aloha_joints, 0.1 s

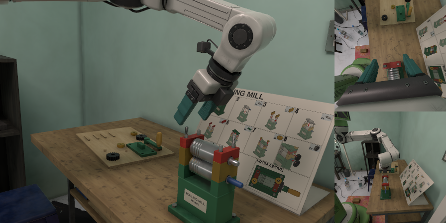R joints 81 98 116 67 -98 -103 18, 215 -495 239, 54 19 -82, 33 -94 0, 69. Torso joints 500. Base. Camera -355 -210 393, 91 -35 -23, -35 -93 4
[1.410, 1.711, 2.025, 1.166, -1.709, -1.800, 0.306, 0.74, 0.500, 0.000, 0.000, 0.000]

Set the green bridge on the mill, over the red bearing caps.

[1.329, 1.767, 2.002, 1.262, -1.709, -1.790, 0.326, 0.74, 0.500, 0.000, 0.000, 0.000]
